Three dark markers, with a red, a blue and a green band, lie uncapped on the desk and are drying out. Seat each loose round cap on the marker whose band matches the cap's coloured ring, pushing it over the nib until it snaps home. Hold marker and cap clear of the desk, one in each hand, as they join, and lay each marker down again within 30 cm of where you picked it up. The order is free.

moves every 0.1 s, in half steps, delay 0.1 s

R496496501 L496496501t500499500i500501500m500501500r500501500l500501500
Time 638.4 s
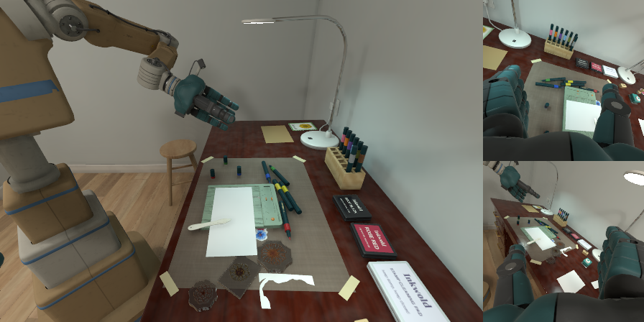C531 R434553272573514567568467434156t500404681i543593684m514593684r486593684l457593684e327540286 L487563420586551491509468406156t500597680i543407683m514407683r486407683l457407683e416515506

R501500504503502504500t500506500i500494500m500494500r500494500l500494500 L505500503498496500500t500494500i500506500m500506500r500506500l500506500
R509504506506504509500t500511500i500489500m500489500r500489500l500489500 L514508509495490503500t500488500i500512500m500512500r500512500l500512500
R523512514510506520500t500511500i500489500m500489500r500489500l500489500 L531522514490480510500t500488500i500512500m500512500r500512500l500512500
R536518519514510532500t500510499i500489500m500489500r500489500l500489500 L546534517485472515500t500490500i500511500m500511500r500511500l500511500
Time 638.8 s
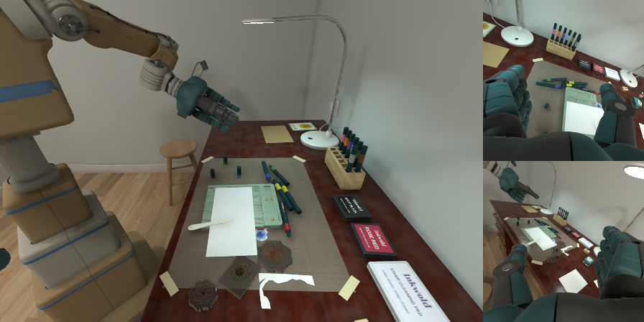C531 R436554272573516566568473431148t500411682i543585684m514585684r486585684l457585684e328540287 L490565421585552494514466407148t500589681i543415684m514415684r486415684l457415684e416517505

R550524525520514541500t500509499i500489500m500489500r500489500l500489500 L559550519480462522500t500490499i500511500m500511500r500511500l500511500
R559530529524520548500t500510499i500489499m500489499r500489499l500489499 L565560518475456527500t500490500i500511500m500511500r500511500l500511500
R561532533526526550500t500510499i500490499m500490499r500490499l500490499 L561562510474454532500t500490500i500511500m500511500r500511500l500511500
R560530535526528550500t500510500i500489500m500489500r500489500l500489500 L556560503474454536500t500490500i500511500m500511500r500511500l500511500
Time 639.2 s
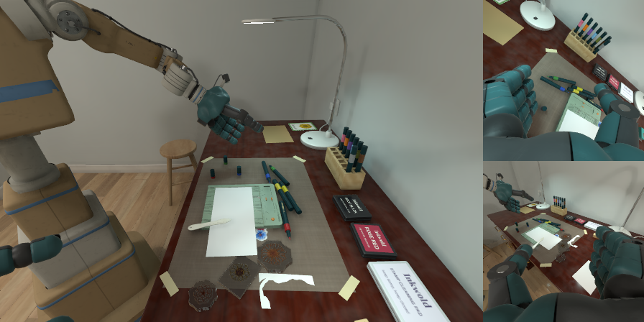C531 R449562278573530561562508422123t500422681i543571684m514571684r486571684l457571684e335538290 L504578425574567508548457423123t500577681i543429684m514429684r486429684l457429684e420528497

R558526534524530548500t500511500i500488500m500488500r500488500l500488500 L550554496477456537500t500490500i500511500m500511500r500511500l500511500
R558522534523534546500t500511500i500488500m500488500r500488500l500488500 L546548493477458537500t500490500i500511500m500511500r500511500l500511500
R556520534523536542500t500511500i500488500m500488500r500488500l500488500 L541542490475456538500t500490500i500511500m500511500r500511500l500511500
R552514535520536539500t500511500i500488500m500488500r500488500l500488500 L534538487475456538500t500490500i500511500m500511500r500511500l500511500
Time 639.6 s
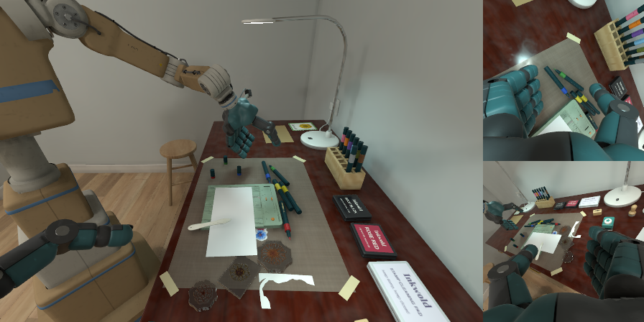C531 R463569285572546552533543416098t500434681i543557683m514557683r486557683l457557683e344535297 L515591424547587515581464454099t500567681i543442684m514442684r486442684l457442684e430536481

R540510529516532531500t500511500i500488500m500488500r500488500l500488500 L527534484475458538500t500490500i500512500m500512500r500512500l500512500
R529504521512526520500t500511500i500488500m500488500r500488500l500488500 L524532485476458535500t500490500i500512500m500512500r500512500l500512500
R515500513506516511500t500511500i500488500m500488500r500488500l500488500 L515526483480460532500t500490500i500512500m500512500r500512500l500512500
R504496507503508505500t500511500i500488500m500488500r500488500l500488500 L505524483481466528500t500489500i500513500m500513500r500513500l500513500
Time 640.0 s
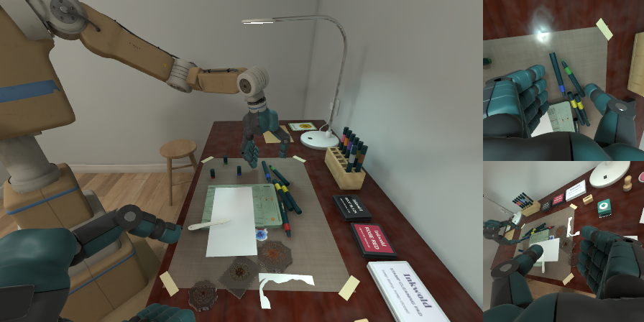C531 R472572290572555542504557418072t500445681i543543684m514543684r486543684l457543684e351533303 L521600420515599508598486490075t500557681i543456684m514456684r486456684l457456684e441537465

Rt500512500i500488500m500488500r500488500l500488500 L500516488487476519500t500489499i500513499m500513499r500513499l500513499
Rt500512500i500495500m500495500r500495500l500495500 L495510495492484512500t500489499i500513499m500513499r500513499l500513499
Rt500512500i500495500m500495500r500495500l500495500 L496502499497492505500t500488500i500506500m500506500r500506500l500506500
Rt500512500 L498498500498496500500t500488500i500505500m500505500r500505500l500505500
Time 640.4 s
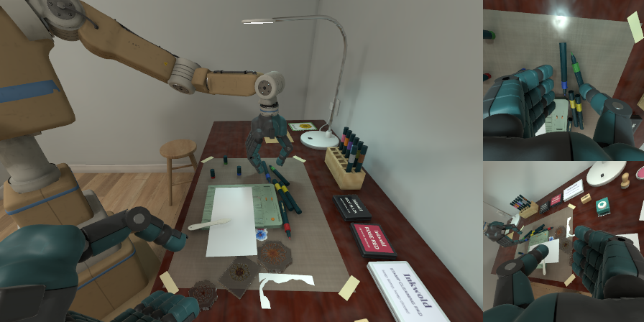C531 R473572290572556541501558418049t500457681i543532684m514532684r486532684l457532684e352533304 L521605418500600500600500508049t500546680i543471683m514471683r486471683l457471683e446536455

Rt500503499i500497500m500497500r500497500l500497500 Lt500488500i500502500m500502500r500502500l500502500
Rt500510497i500495499m500495499r500495499l500495499 Li500501500m500501500r500501500l500501500
Rt500505500i500500499m500500499r500500499l500500499 Lt500494498i500503499m500503499r500503499l500503499
Rt500507498i500498499m500498499r500498499l500498499 Lt500497500i500501500m500501500r500501500l500501500
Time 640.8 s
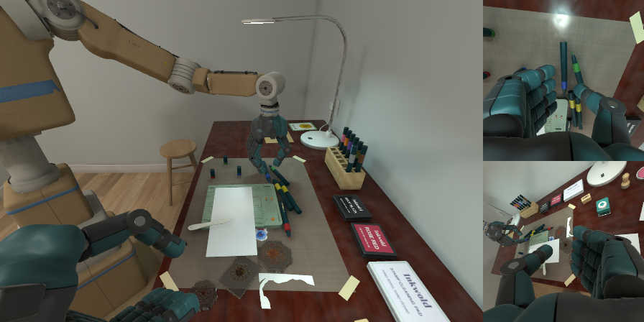C531 R473572291572556541501558418036t500465680i543527683m514527683r486527683l457527683e352533304 L521605418500600500600500509035t500534681i543474683m514474683r486474683l457474683e446536454

Rt500500501i500502501m500502501r500502501l500502501 Lt500498500
Rt500500501 Lt500491498i500503499m500503499r500503499l500503499
Rt500499501 L495494503t500498500i500499500m500499500r500499500l500499500
L493492504t500497499i500501500m500501500r500501500l500501500
L492490502t500500501i500498501m500498501r500498501l500498501
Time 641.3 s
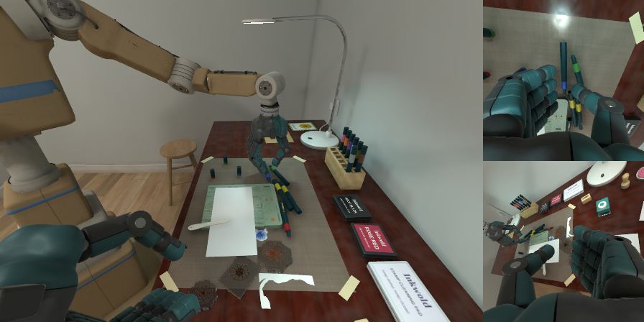C531 R473572291572556541501558418036t500467680i543529684m514529684r486529684l457529684e352533304 L521605418500600500600500509027t500529679i543476683m514476683r486476683l457476683e446536455

Lt500497500i500501500m500501500r500501500l500501500
Lt500492498i500503499m500503499r500503499l500503499
Lt500500501i500499500m500499500r500499500l500499500
Lt500502501
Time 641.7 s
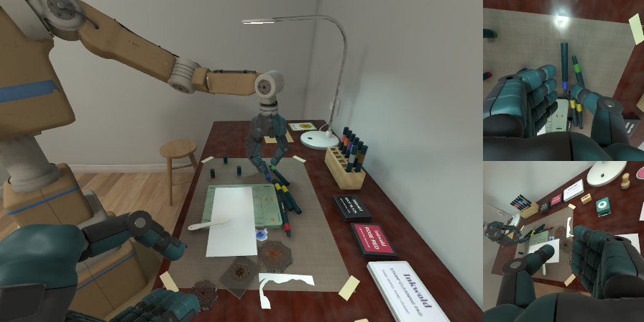C531 R473572291572556541501558418036t500467680i543529684m514529684r486529684l457529684e352533304 L521604418500600500600500509025t500527679i543476683m514476683r486476683l457476683e446535456

L498500500t500502501i500499501m500499501r500499501l500499501
L498508498t500497499i500502500m500502500r500502500l500502500
R495496503 L499520496t500499500i500501500m500501500r500501500l500501500
L501532494t500494498i500502499m500502499r500502499l500502499
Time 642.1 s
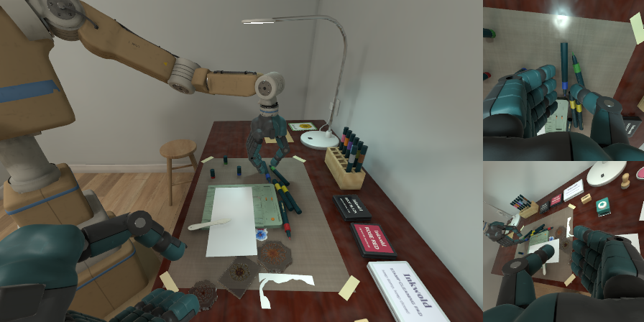C531 R473572291572556541501558418036t500467680i543529684m514529684r486529684l457529684e352533304 L521606418500600500600500509025t500527680i543476683m514476683r486476683l457476683e446536454

L499540494500498500500t500501501i500501500m500501500r500501500l500501500
L497538496
L497528496
L496518499i500499500m500499500r500499500l500499500
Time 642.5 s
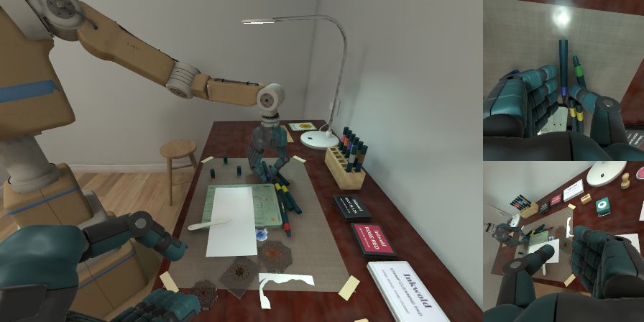C531 R473572290572556541501558418036t500467680i543529684m514529684r486529684l457529684e352533304 L522614417499600500600501510023t500526680i543477683m514477683r486477683l457477683e445539449

L494510501
hold
L495510503
L495510503500500502500t500503501
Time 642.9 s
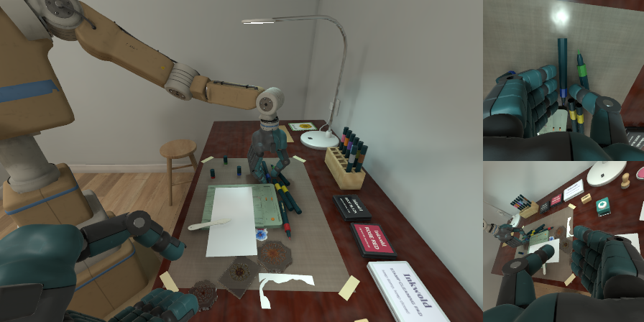C531 R473572291572556541502558418036t500467680i543529684m514529684r486529684l457529684e352533304 L522616416501600500600499509023t500525680i543477683m514477683r486477683l457477683e445539448

L492510502i500500501m500500501r500500501l500500501
hold
Lt500504501
L492512502t500497501i500504500m500504500r500504500l500504500
L495516503i500505500m500505500r500505500l500505500
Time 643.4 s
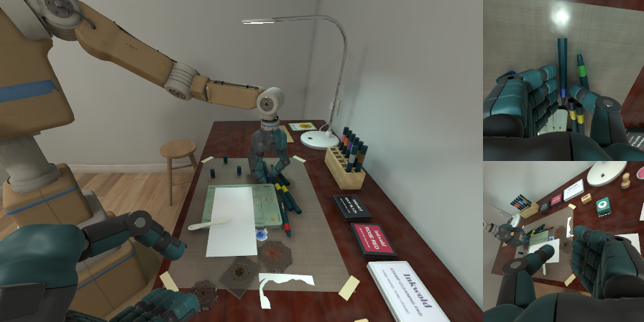C531 R473572291572556541502558418036t500467680i543529684m514529684r486529684l457529684e352532304 L522616416500600500600500509023t500526680i543477683m514477683r486477683l457477683e445539448

Lt500496500i500505500m500505500r500505500l500505500
L490518502t500496500i500505500m500505500r500505500l500505500
Lt500496500i500504500m500504500r500504500l500504500
Li500504500m500504500r500504500l500504500
